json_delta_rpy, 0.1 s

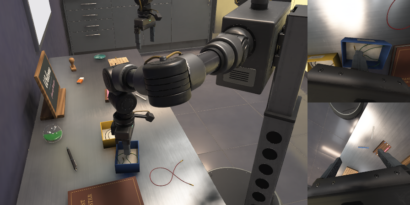R 522 74 246, 0 0 -100, 0 100 0, 110. L 304 552 32, 0 0 -100, -44 90 0, 0. Camera -167 1124 666, 45 -73 -51, -86 -52 -2

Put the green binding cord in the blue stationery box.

{"left": {"position": {"x": 0.5, "y": -0.3, "z": -0.9}}}
